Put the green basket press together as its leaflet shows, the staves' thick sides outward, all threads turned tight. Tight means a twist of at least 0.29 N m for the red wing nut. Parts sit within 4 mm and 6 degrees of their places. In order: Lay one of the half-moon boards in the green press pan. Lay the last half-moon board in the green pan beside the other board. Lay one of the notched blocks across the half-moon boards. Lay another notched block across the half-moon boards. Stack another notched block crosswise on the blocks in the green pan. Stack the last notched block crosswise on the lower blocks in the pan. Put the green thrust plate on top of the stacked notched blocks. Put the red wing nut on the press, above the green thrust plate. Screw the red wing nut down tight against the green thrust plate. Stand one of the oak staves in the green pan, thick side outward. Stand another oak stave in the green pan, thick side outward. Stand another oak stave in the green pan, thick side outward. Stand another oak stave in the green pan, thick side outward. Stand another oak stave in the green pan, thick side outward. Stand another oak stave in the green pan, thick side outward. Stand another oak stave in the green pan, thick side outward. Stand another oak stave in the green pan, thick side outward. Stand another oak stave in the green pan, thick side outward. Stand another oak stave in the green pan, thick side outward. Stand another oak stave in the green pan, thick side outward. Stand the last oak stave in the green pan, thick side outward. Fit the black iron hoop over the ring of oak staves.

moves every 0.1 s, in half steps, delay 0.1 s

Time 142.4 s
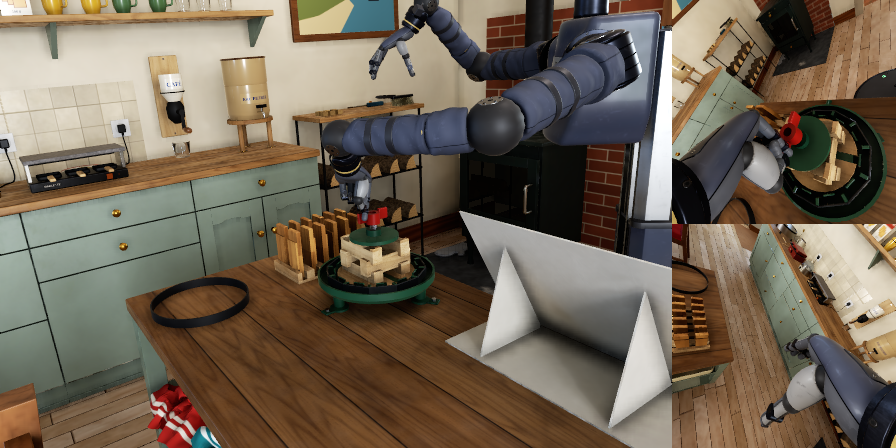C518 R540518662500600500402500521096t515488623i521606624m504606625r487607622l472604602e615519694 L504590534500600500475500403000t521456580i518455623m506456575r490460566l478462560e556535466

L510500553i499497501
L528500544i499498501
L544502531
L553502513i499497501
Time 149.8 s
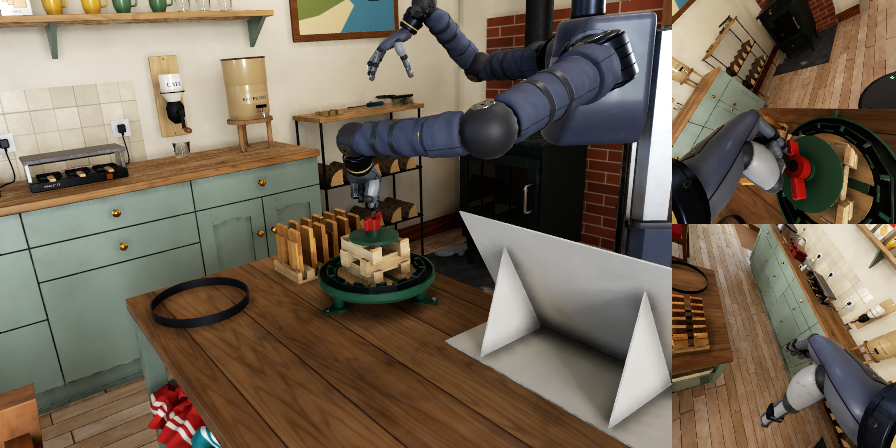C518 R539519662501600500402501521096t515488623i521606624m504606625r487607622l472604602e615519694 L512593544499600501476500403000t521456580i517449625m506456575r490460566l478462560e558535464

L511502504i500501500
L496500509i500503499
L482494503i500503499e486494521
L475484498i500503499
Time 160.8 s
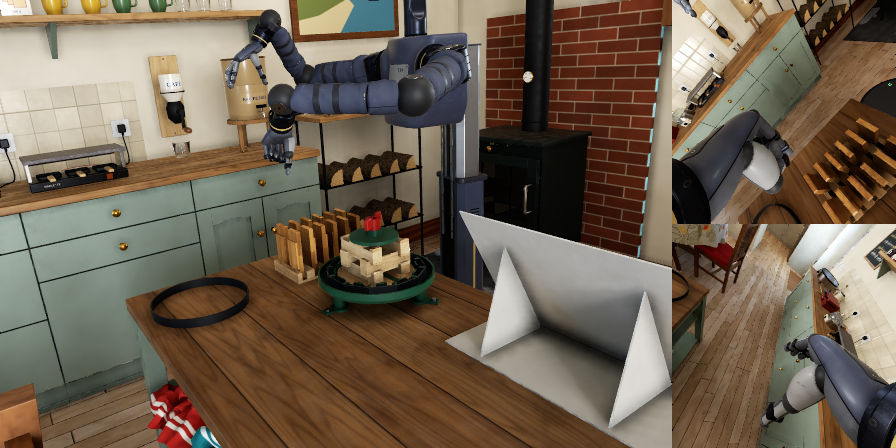C518 R421518701500600500408500460096t515488623i521606624m504606625r487607622l472604602e461519769 L464573588500600500536500407000t521456580i518453624m506456575r490460566l478462560e551527552

B500500568
B500500564
B500500560
B500500556
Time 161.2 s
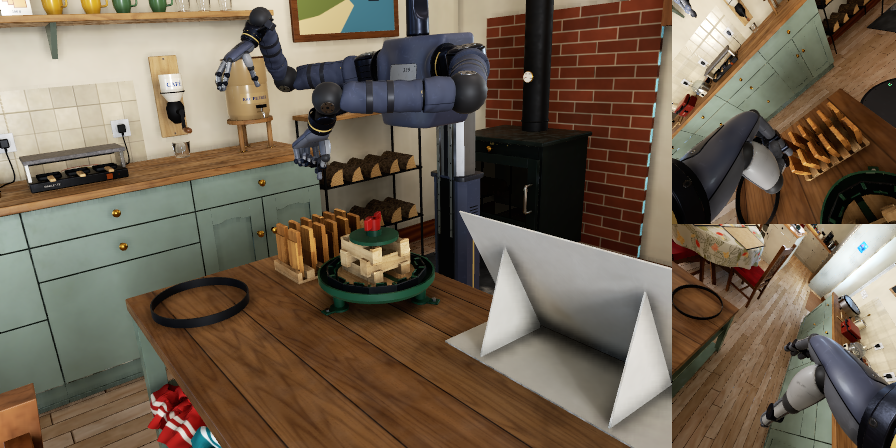C518 R421518670500600500418500442096t515488623i521606624m504606625r487607622l472604602e447519745 L486573568500600500554500416000t521456580i518453624m506456575r490460566l478462560e578527550

B500500552
R500500502 L498500502 B500500546
B500500541
R499500504 B500500535
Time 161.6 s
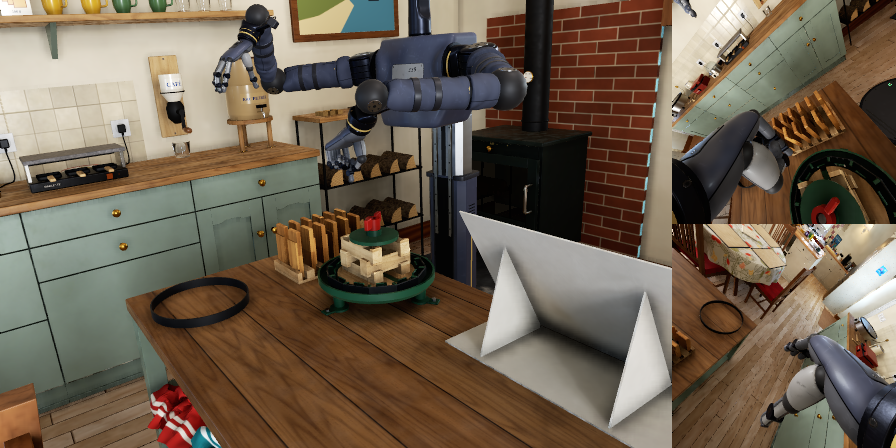C518 R425518648500600500428500431096t515488623i521606624m504606625r487607622l472604602e440519727 L504573557500600500566500425000t521456580i518453624m506456575r490460566l478462560e597527552

B500500530
B500501524
B500501519
L498500500 B500501513
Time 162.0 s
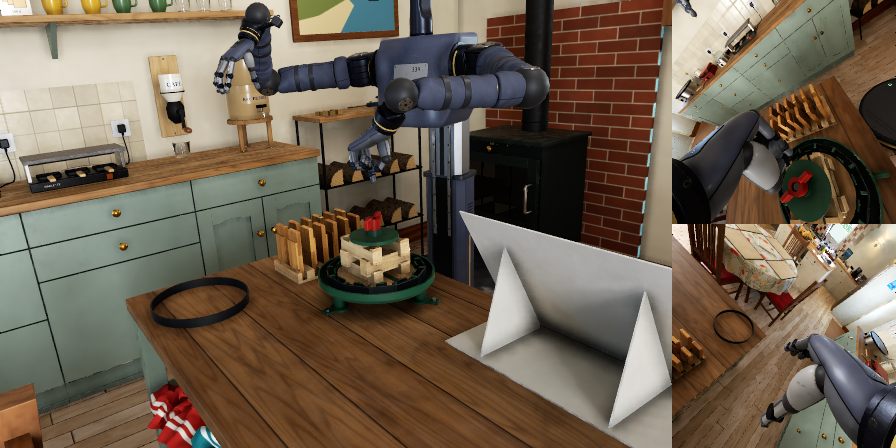C518 R429518636500600500434500425096t515488623i521606624m504606625r487607622l472604602e437519717 L515573552500600500572500431000t521456580i518453624m506456575r490460566l478462560e607527554

R498500502 B500501507
hold
L498498502
hold
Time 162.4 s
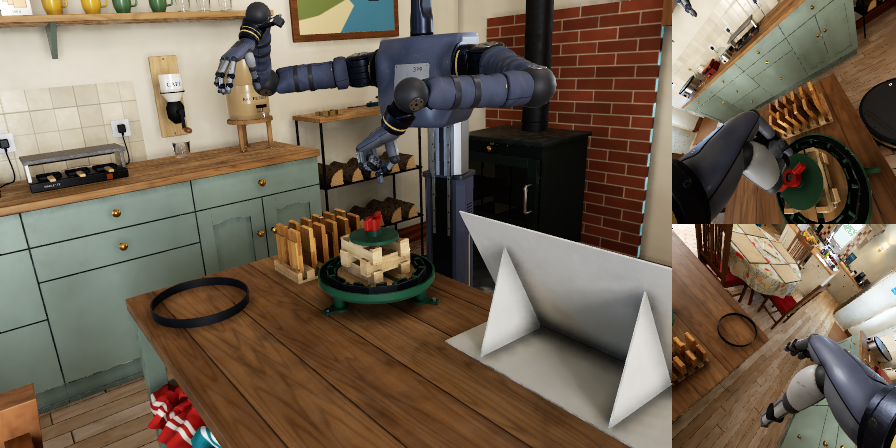C518 R430519633500600500435500424096t515488623i521606624m504606625r487607622l472604602e437519715 L518573550500600500574500432000t521456580i518453624m506456575r490460566l478462560e608527554

hold
hold
Li499499500 B500500500
Lt500499508i499491503m500500504
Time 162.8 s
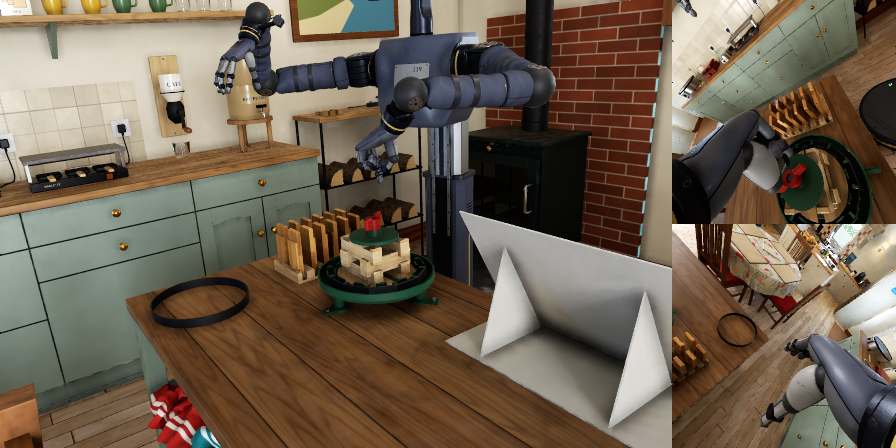C518 R430519633500600500435500424096t515488623i521606624m504606625r487607622l472604602e437519715 L518573551500600500574500432000t521456580i518453624m506456575r490460566l478462560e608527554

Lt498508529i500472505m499495522
Lt496532542i502456503m499478541
Lt495551533i504457499m501446543l501499500
Lt496545515i504471497m501448527
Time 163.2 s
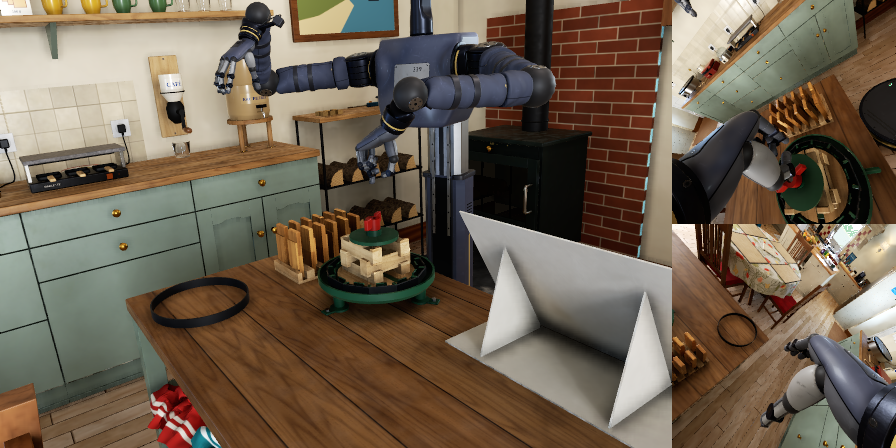C518 R430519633500600500435500424096t515488623i521606624m504606625r487607622l472604602e437519715 L518573551500600500574500432043t517483622i519415629m505435617r490460566l478461560e608527554

Lt498528501i504481496m501466510
Lt499512498i503487496m501482500
hold
hold
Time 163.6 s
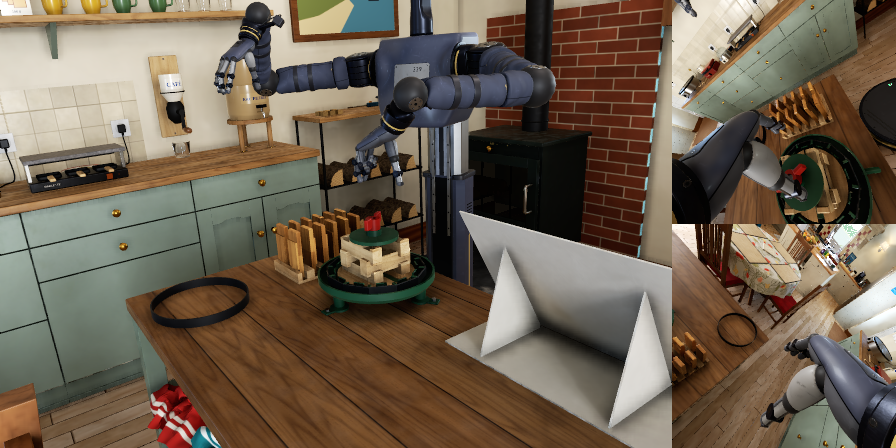C518 R430519633500600500435500424096t515488623i521606624m504606625r487607622l472604602e437519715 L518573551500600500574500432096t515512623i523399626m507395626r490460566l479461560e608527554

hold
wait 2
L485506509500492500500t500488502i501504500m500507500
L470512516500482500500t500483502i501509500m500512500
L454518525500474500500t500485501m500512500
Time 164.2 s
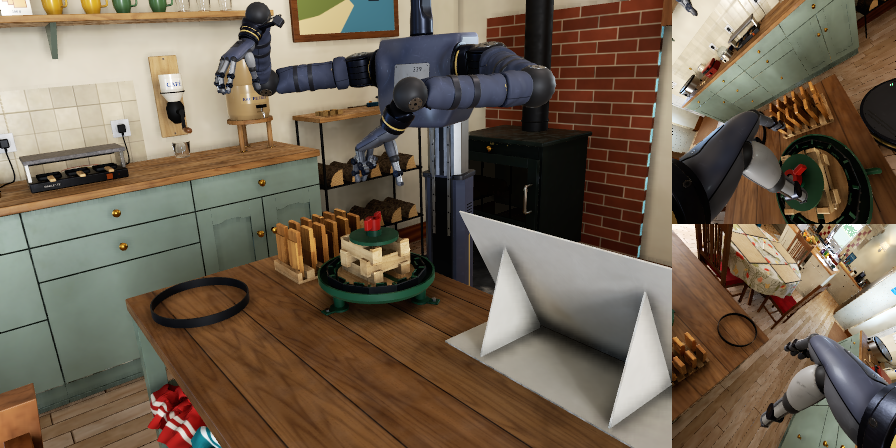C518 R430518633500600500435500424096t515488623i521606624m504606625r487607622l472604602e437519715 L516574552500600500576500435091t515506624i523402627m507397625r490460566l479461560e607527555

L445520530500468500500t500489500i500504498m500512500
L439522535500464500500t500490500i500506499m500512500
L437522534500462502500t500487500i500510500m500512500
L437524534498462502500t500488500i500512500m500512500e466498502
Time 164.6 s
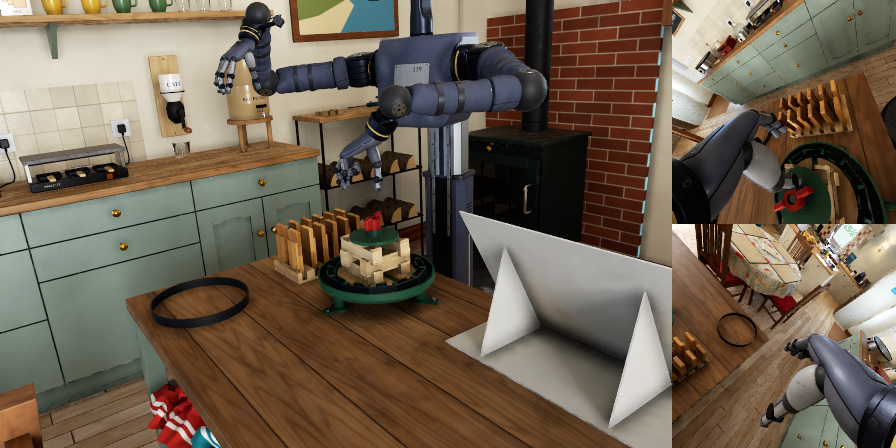C518 R430519633500600500435500424096t515488623i521606624m504606625r487607622l472604602e437519715 L504578558501600500590500456062t515490625i524411626m507413625r490460566l479461560e601529555

L439524533498464500500t500490500i500511500m500512500e460494503
L439522533500464500500t500491500i500511500m500512500e452494505
L437524534500464502500t500491500i500512500m500512500e451504509
L437522534498462502500t500497500i500511500m500505500e445506512
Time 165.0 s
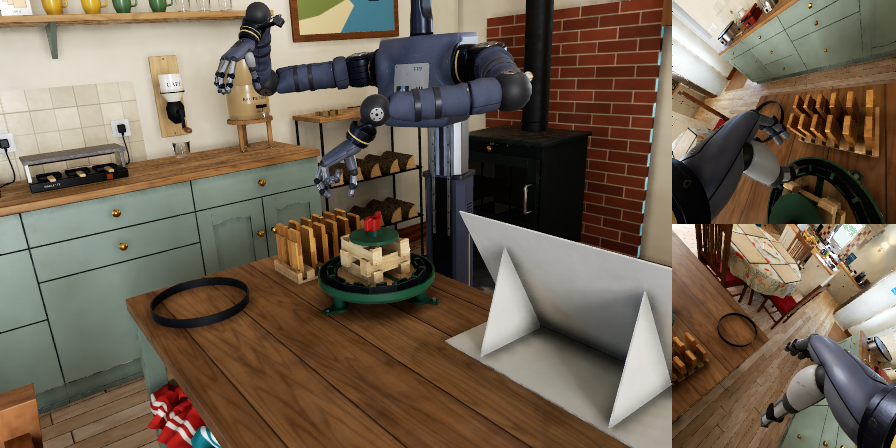C518 R430519633500600500435500424096t515488623i521606624m504606625r487607622l472604602e437519715 L490584565501600500598500481035t515477625i524426626m507429625r490460566l479461560e591529556

L439524533498462500500t500496500i500506500m500505500e440504515
L439524533500464500500t500496499i500502499
L439522533500464500500t501488497i499504498m499506498r500500498l500500498
L439524533500462500500t500499500i500501500m500501500r499500500l500501500
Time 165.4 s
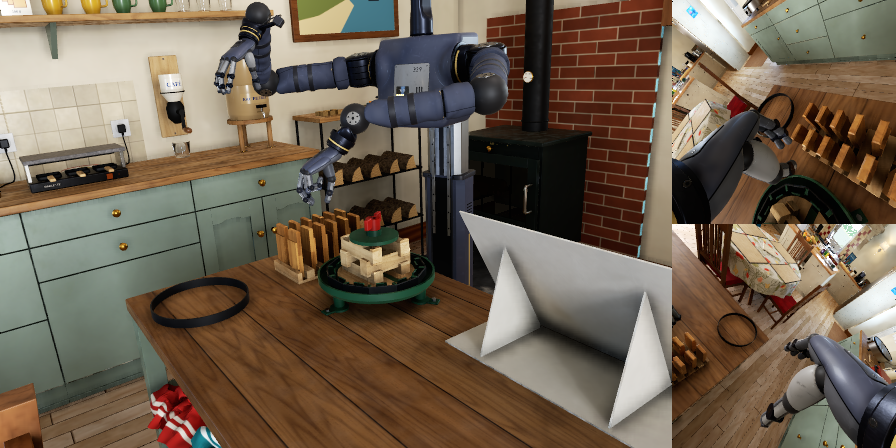C518 R430519633500600500435500424096t515488623i521606624m504606625r487607622l472604602e437519715 L477589572500600501600500508021t515471624i524434625m507435625r490460566l479461560e577531560

L437524534498462502500
L437524534498462502500r500500501l500500501
L439524533500464500500
L443524533500464500500
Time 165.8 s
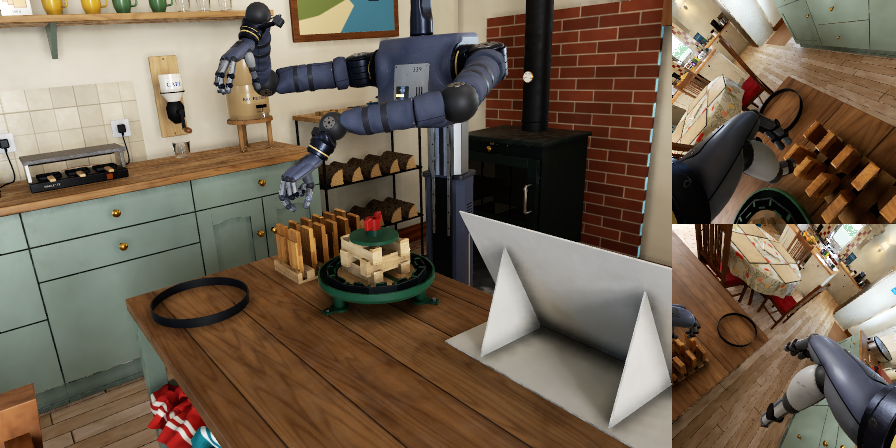C518 R430518633500600500435500424096t515488623i521606624m504606625r487607622l472604602e437519715 L463594579500600500594500535020t515471625i524435625m507436625r490460566l478461560e562535569

L447524530500468500500e435514555
L461526521498478500500e453508543
L480528512498486500500
L494520503
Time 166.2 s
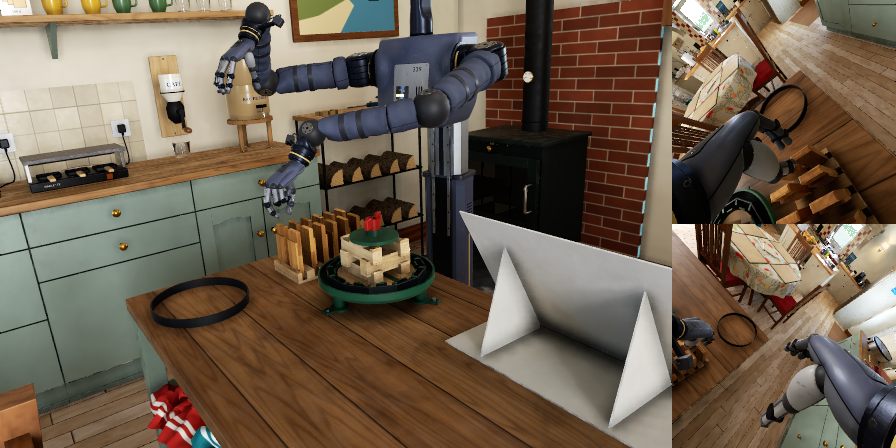C518 R429519634500600500435500424096t515488623i521606624m504606625r487607622l472604602e437519715 L453599584500600500585500553021t515471625i524435625m507436625r490460566l478461560e551538578

L498508500
hold
hold
hold
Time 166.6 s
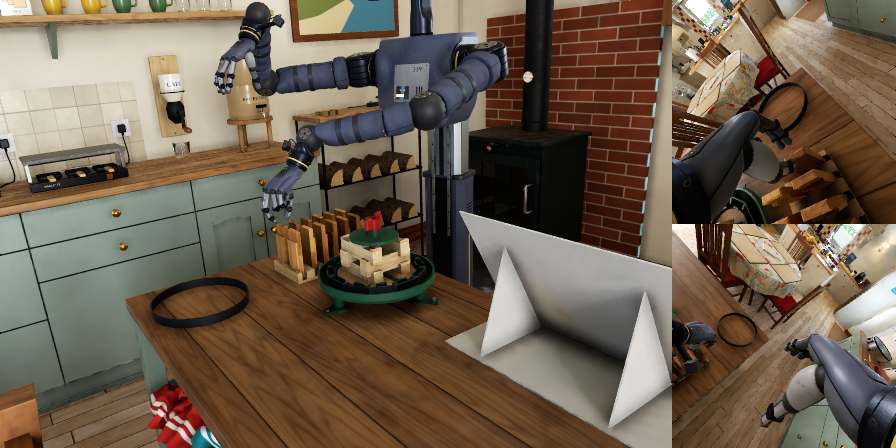C518 R430518633500600500435500424096t515488623i521606624m504606625r487607622l472604602e437519715 L452601584500600500584500555021t515471625i524435625m507436625r490460566l478461560e551539579

hold
L502516500
L502530500
L500534502
